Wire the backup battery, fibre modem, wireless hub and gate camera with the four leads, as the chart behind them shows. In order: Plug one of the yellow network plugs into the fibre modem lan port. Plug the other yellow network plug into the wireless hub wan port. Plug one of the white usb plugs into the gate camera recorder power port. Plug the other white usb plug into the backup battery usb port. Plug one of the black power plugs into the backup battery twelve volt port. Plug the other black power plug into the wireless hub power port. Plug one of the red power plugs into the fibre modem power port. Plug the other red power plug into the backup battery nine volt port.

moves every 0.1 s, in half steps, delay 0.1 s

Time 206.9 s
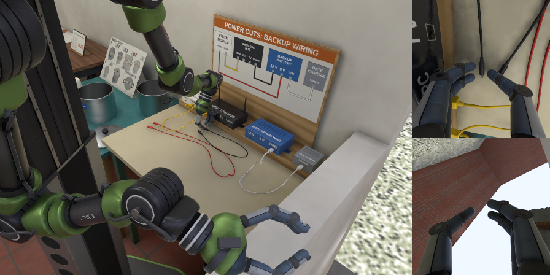C537 R540599317599508509496447585022t500480646i512519647m488519647e409622349 L506707550508599507432510428020t500519646i512482647m488482647e479614488

L494508494499500503500
L490502488
L486500481497500503500
L484500476497500503500
L481500473497500503500
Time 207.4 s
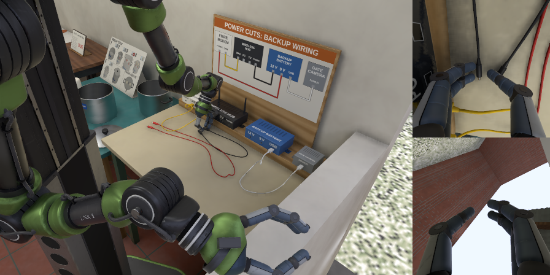C537 R540599317599508509496447585022t500480646i512519647m488519647e409622349 L505709548506600506431508428020t500519646i512482647m488482647e479614487

L481500473497500503500
L482500476
L486498481
L492494488t500501500
L496490493
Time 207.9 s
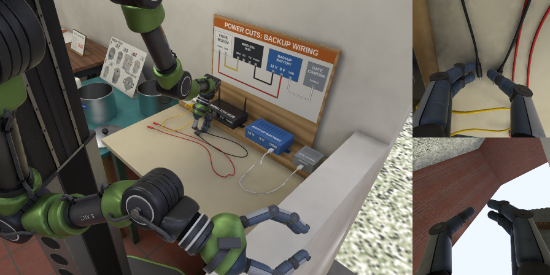C537 R540599317599508509496447585022t500480646i512519647m488519647e409622349 L502709543504600504431506428020t500519646i512482647m488482647e477617483

L499480496
L499472496
L497462490503500497500
L493456483506500494500
L488456476510500491500
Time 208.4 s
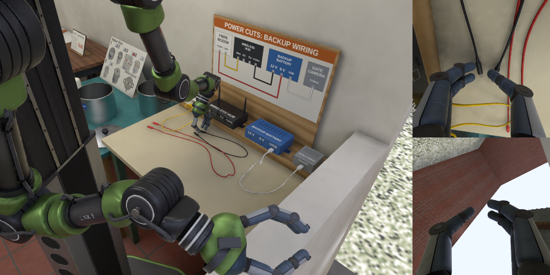C537 R540599317599508509496447585022t500480646i512519647m488519647e409622349 L502704542505600505431507428021t500520646i512482647m488482647e474619478

L488460475510500491500
L490472480
hold
hold
hold
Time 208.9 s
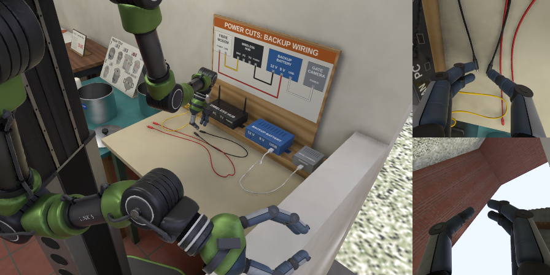C537 R540599317599508509496447585022t500480646i512519647m488519647e409622349 L500698539510599510432514428021t500520646i512482647m488482647e470621470

hold
hold
Lt500502501i500497501m500497501
Lt500516504i500484504m500484504
Lt500535504i500464504m500465504
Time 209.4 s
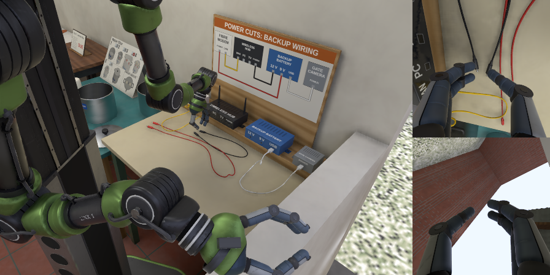C537 R540599317599508509496447585022t500480646i512519647m488519647e409622349 L500698539510599510432514428037t500528648i512474650m488474649e470621470

Lt500547500i500452500m500456501
Lt500539497i500459496m500458496
Lt500525495
hold
hold
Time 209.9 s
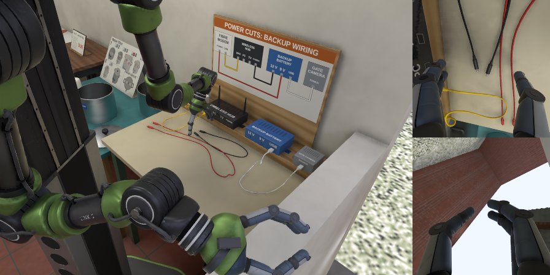C537 R540599317599508509496447585022t500480646i512519647m488519647e409622349 L500698539510599510432514428126t500573646i512428647m488427647e470621470

hold
Lt500492500i500507500m500508500
Lt500488500i500511500m500512500
Lt500488500i500511500m500511500
Lt500489499i500510499m500510499
Lt500489499i500510499m500510499
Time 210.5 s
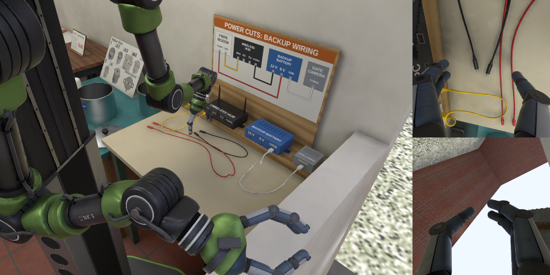C537 R540599317599508509496447585022t500480646i512519647m488519647e409622349 L500698539510599510432514428105t500561646i512440647m488439647e470621470

Lt500489500i500510500m500511500
Lt500488500i500511500m500512500
Lt500487495i500512498m500513497
Lt500488491i500511494m500512493
Lt500487485i500512488m500513487
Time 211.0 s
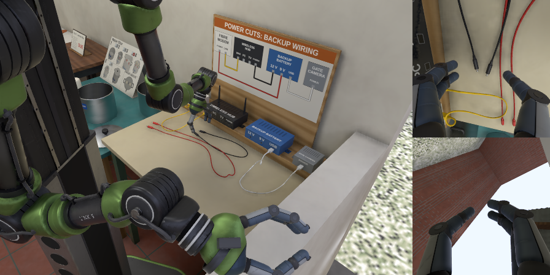C537 R540599317599508509496447585022t500480646i512519647m488519647e409622349 L500698539510599510432514428067t500542641i512457645m488459644e470621470

Lt500488488i500512486m500512487
Lt500489492i500511489m500511490
Lt500489497i500511494m500510495
Lt500489499i500510498m500509498
Lt500495500i500511500m500505500
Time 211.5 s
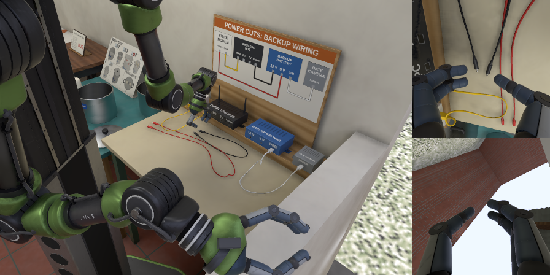C537 R540599317599508509496447585022t500480646i512519647m488519647e409622349 L500698539510599510432514428036t500526629i512473631m488474630e470621470

Lt500495500i500505500m500505500
Li500505500m500504500
Lt500497499i500501499m500502500
Lt500491496i500506498m500506498
Lt500498499i500502500m500501500
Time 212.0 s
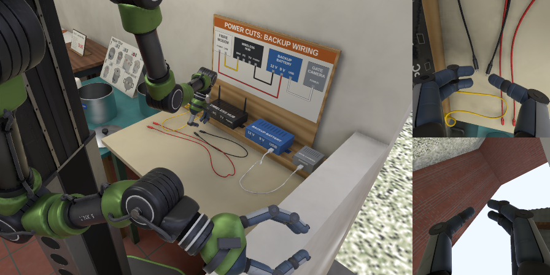C537 R540599317599508509496447585022t500480646i512519647m488519647e409622349 L500698539510599510432514428022t500519629i512481630m488480630e470621470

L500500500t500494497i500505498m500505498
L501504502500498500500t500504502i500498501m500499501
L503506503500496500500i500498501
L503508503500494500500
L503508503500494500500
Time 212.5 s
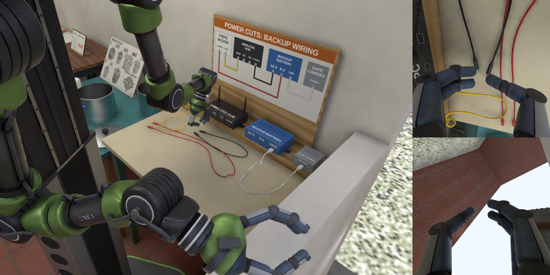C537 R540599317599508509496447585022t500480646i512519647m488519647e409622349 L501699539509599510433513427019t500518629i512482630m488482630e471621471

L503508503498494501500
L504508505498494501500
L504506505500494500500
L504508505501494502500
L504508505501494502500
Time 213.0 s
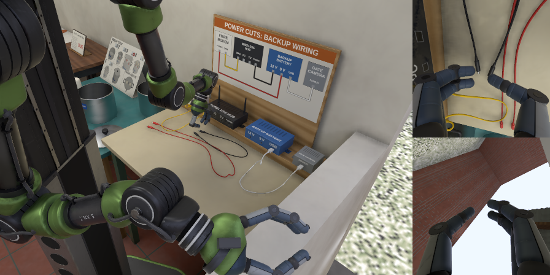C537 R540599317599508509496447585022t500480646i512519647m488519647e409622349 L502701540508599509436513424020t500519629i512482630m488482630e472620474

L503508503498494501500
L503508503498494501500
L504508505498494501500
L504508505500494500500
L504508505500494500500
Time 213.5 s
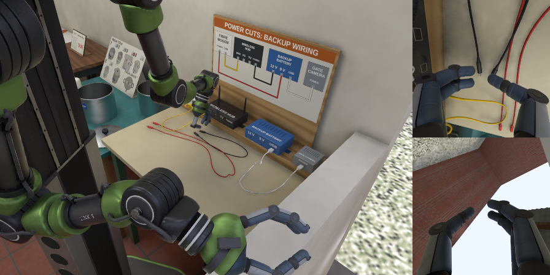C537 R540599317599508509496447585022t500480646i512519647m488519647e409622349 L503703542507599509439511421020t500519629i512482630m488482630e473619477

L503508503500494500500
L501506504
hold
L500500500500498500500
hold
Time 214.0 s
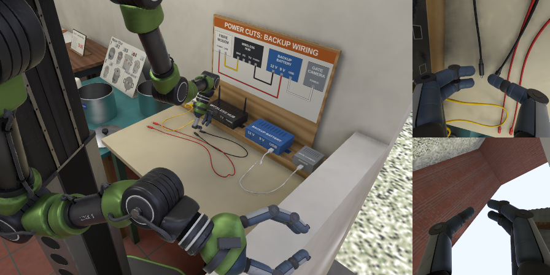C537 R540599317599508509496447585022t500480646i512519647m488519647e409622349 L503704543506599509442511419020t500519629i512482630m488482630e474619478

hold
L497498499
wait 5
L500508500499496503500
L503516501495490504500
L503522503493486504500
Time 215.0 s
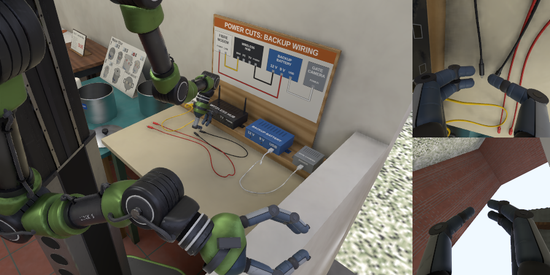C537 R540599317599508509496447585022t500480646i512519647m488519647e409622349 L503705543506599508443510419020t500519629i512482630m488482630e475618480

L504524505493486504500
L501526504495490504500
L500526500
L499524498
L499522496
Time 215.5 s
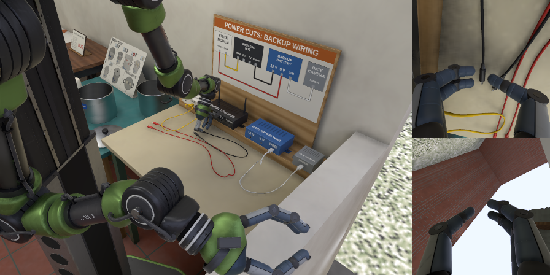C537 R540599317599508509496447585022t500480646i512519647m488519647e409622349 L504711543502600505449505414020t500519629i512482630m488482630e478615487

L499518498
L498516501
L498514501
L497514499
Lt500501502
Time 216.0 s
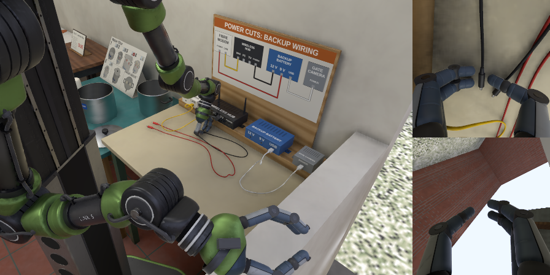C537 R540599316599507509496447585022t500480646i512519647m488519647e409622349 L504714543502600504449505414019t500518627i512482630m488482630e480613489

Lt500499503i500504500m500504500
Lt500499503i500505500
Lt500499503m500505500
Lt500498503i500505500m500505500
Li500505500m500505500
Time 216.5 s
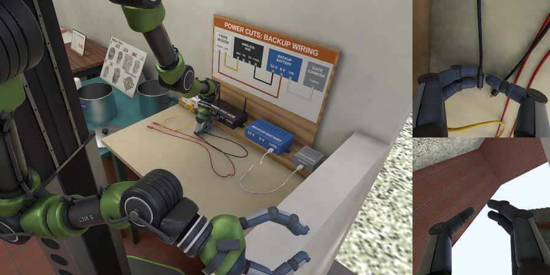C537 R540599316599507509496447585022t500480646i512519647m488519647e409622349 L504714543502600504449505414012t500515627i512486630m488486630e480613489

Lt500498502m500505500
Li500505500m500505500
Lt500499501i500503499m500503499
Lt500489494i500510494m500509494
Lt500481486i500516489m500516489
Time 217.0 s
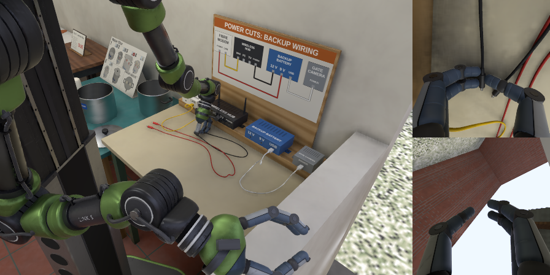C537 R540599316599507509496447585022t500480646i512519647m488519647e409622349 L504714543502600505449505414005t500513626i512491630m488491630e479613489

Lt500478483i500519487m500519487
hold
Lt500484489i500516490m500517490
hold
Lt500483489i500517490
hold
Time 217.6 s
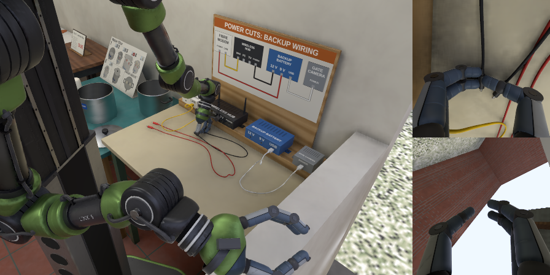C537 R540599317599507509496447585022t500480646i512519647m488519647e409622349 L504714543503600505449506414001t500509623i512492629m488491629e479613489

Lt500483488i500517489m500518489
L499504498
L499500498
L497494499
L497488499
L497480499
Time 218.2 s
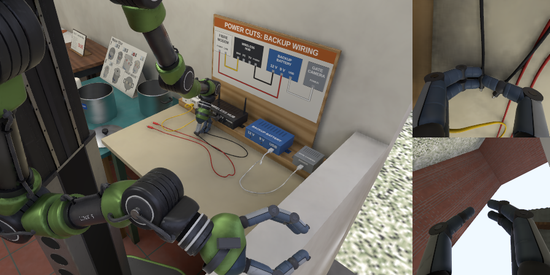C537 R540599317599508509496447585022t500480646i512519647m488519647e409622349 L504714543503600505449505414000t500509624i512492629m488491629e479614488

L497474499
L499470498t500481486i500518488m500519487
L499466498
L502466493507508502500
L505466484516522505500
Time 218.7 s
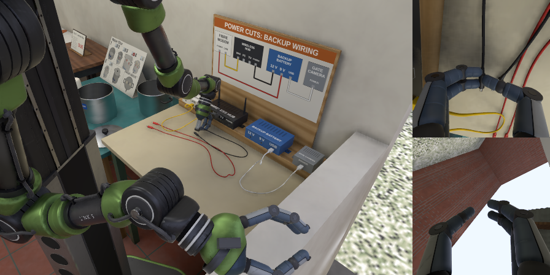C537 R540598317599508509496447585022t500480646i512519647m488519647e409622349 L504708543502600506448506415000t500509624i512493629m488492630e477616484

L517458474526540509500
L526446462531552511500
L542436453532562507500
L558430446526568502500
L572434442516572497500
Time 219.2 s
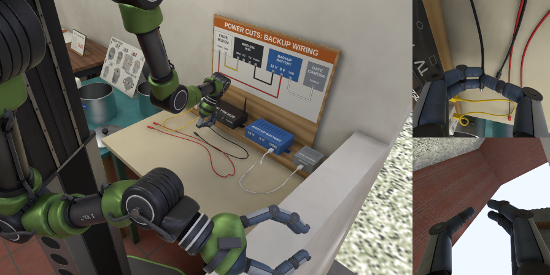C537 R540599317599508509497447585022t500480646i512519647m488519647e409622349 L511697536503597524421517441000t500509624i512493629m488492630e473622466

L584444440506574494500
L588460439496576493500
L588474441490576495500
L584486440484576497500
L575498440484574501500
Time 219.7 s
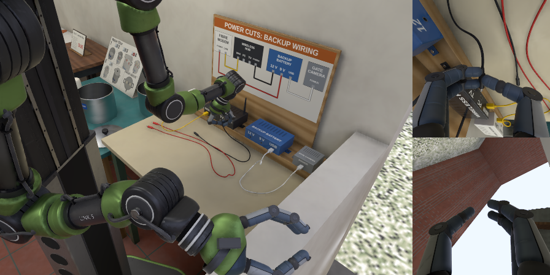C537 R540599317599508509496447585022t500480646i512519647m488519647e409622349 L529689524518597517403520488000t500509624i512493629m488491630e472623460

L564506444485574505500
L552512446486574509500
L538516448487574512500
L525520452491574518500
L512522458496572520500
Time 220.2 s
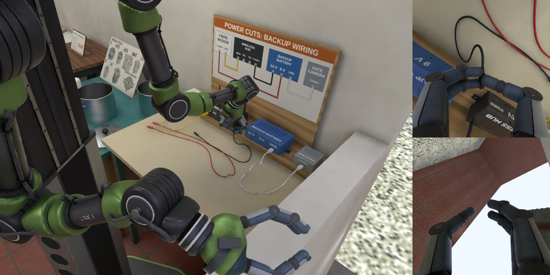C537 R540599317599508509496447585022t500480646i512519647m488519647e409622349 L540692513514599497408514537000t500509624i512493629m488491630e477622460

L501522464499572523500
L493518471502564525500
L489514478503552522500
L489508487503536516500
hold
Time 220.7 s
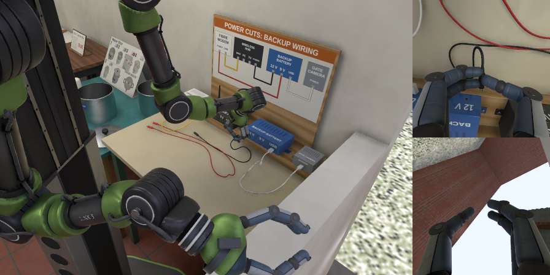C537 R540599317599508509496447585022t500480646i512519647m488519647e409622349 L539696507497600495431501572000t500509624i512493629m488491630e478622458

hold
hold
hold
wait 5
L518510498
L537518499
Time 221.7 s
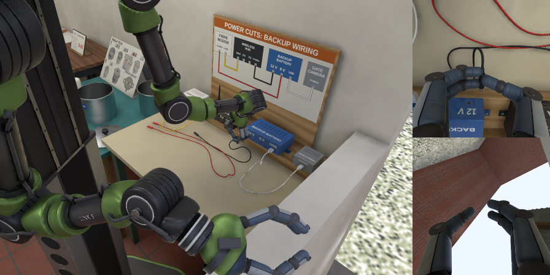C537 R540599317599508509496447585022t500480646i512519647m488519647e409622349 L539696507495600496433500574000t500509624i512493629m488491630e479622458

L546522500
L543520503
L535514506
L528508508
L520502510
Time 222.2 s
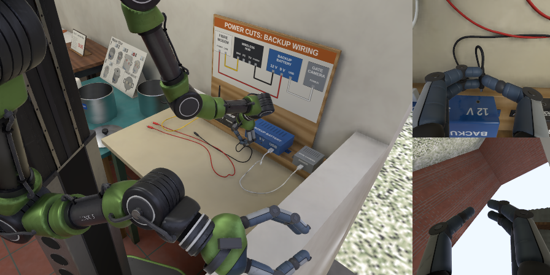C537 R540599317599508509496447585022t500480646i512519647m488519647e409622349 L548700508495600496433500574000t500509624i512493629m488491630e488619462

L514500510
L511498509
L509500508
hold
hold
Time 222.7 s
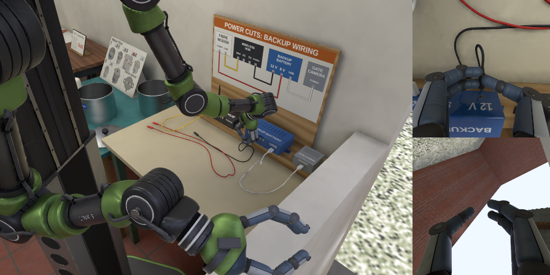C537 R540599317599508509496447585022t500480646i512519647m488519647e409622349 L551701510495600496433500574000t500509624i512493629m488491630e491618464

hold
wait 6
L501498502498502501500
L504496505
L506496506
L506496506
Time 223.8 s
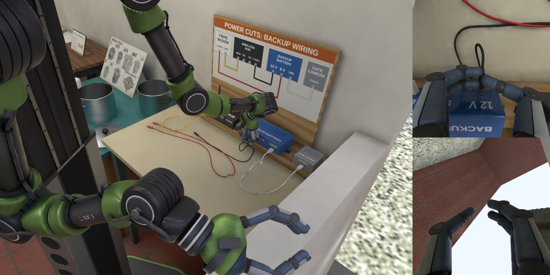C537 R540599317599508509496447585022t500480646i512519647m488519647e409622349 L552701510495600495434500575000t500509624i512493629m488491630e492617465

L504498507
L504498505
L504498505
L506498505
L506498505
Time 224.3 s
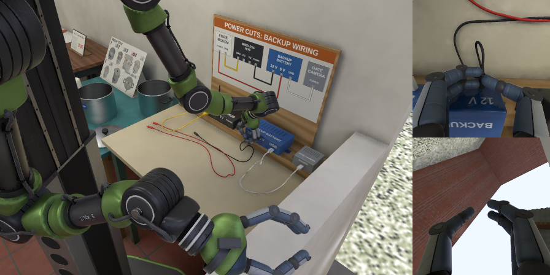C537 R540599317599508509496447585022t500480646i512519647m488519647e409622349 L553701512495600495434500575000t500509624i512493629m488491630e494616466

L504498505
L504498505
hold
hold
hold
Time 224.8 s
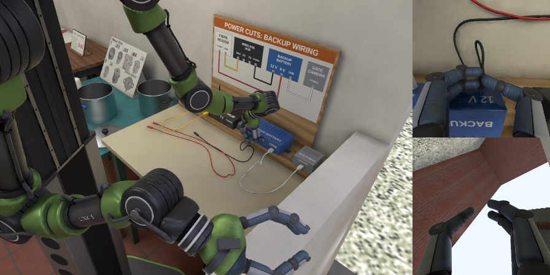C537 R540599317599508509496447585022t500480646i512519647m488519647e409622349 L553701512495600495434500575000t500509624i512493629m488491630e495616466

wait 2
L506498506
L509498508
L512498511501500497500
L512498513
L515498514
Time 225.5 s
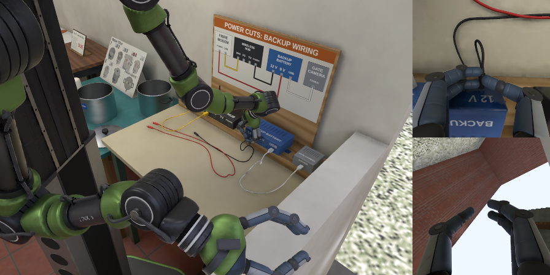C537 R540599316599507509496447585022t500480646i512519647m488519647e409622349 L554701512495600495434500575000t500509624i512492630m488491630e496616467

L516496516501502497500
L518496517
L521496519503502497500
L516498516
hold
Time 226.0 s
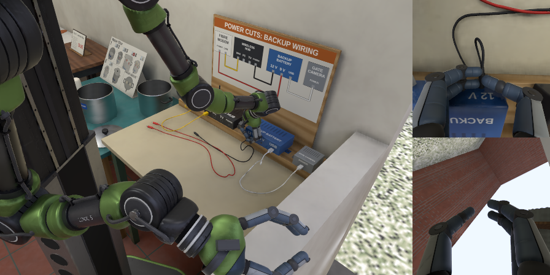C537 R540599316599507509496447585022t500480646i512519647m488519647e409622349 L554701513496600496435500576000t500509624i512492630m488491630e496615467

hold
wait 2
L509498508498498501500
L503498501
L499498498
L497498497497498503500
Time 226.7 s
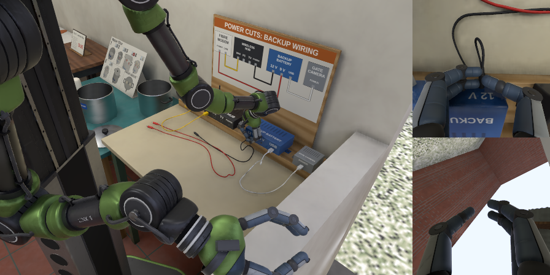C537 R540599316599507509496447585022t500480646i512519647m488519647e409622349 L554701513496600496434500576000t500509625i512493630m488491630e496616467

L496498495
hold
L494498495
L495498497
L497498499
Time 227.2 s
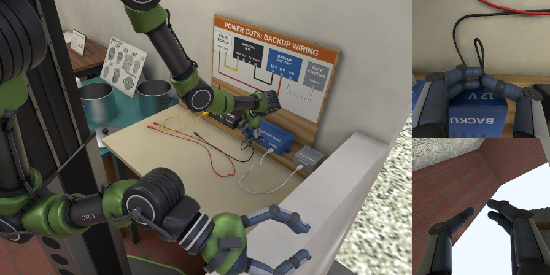C537 R540599317599508509496447585022t500480646i512519647m488519647e409622349 L554701513495600495434500575000t500509625i512493630m488492630e496616467

L500498500500498500500
hold
hold
hold
hold
hold
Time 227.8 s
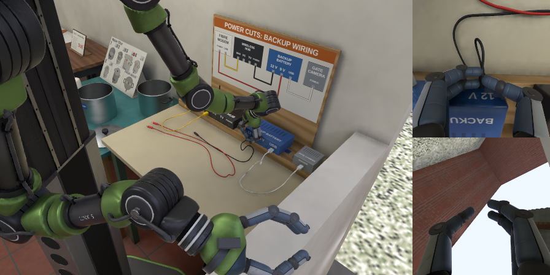C537 R540599317599508509496447585022t500480646i512519647m488519647e409622349 L554701513495600495434500575000t500509625i512493630m488492630e496616467

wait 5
Lt500486491i500513491m500514491
Lt500497499i500502497m500502497
Lt500507504i500492500m500493500
Lt500509505i500490501m500491501
Lt500510505i500490501m500491501
Li500495501m500493501
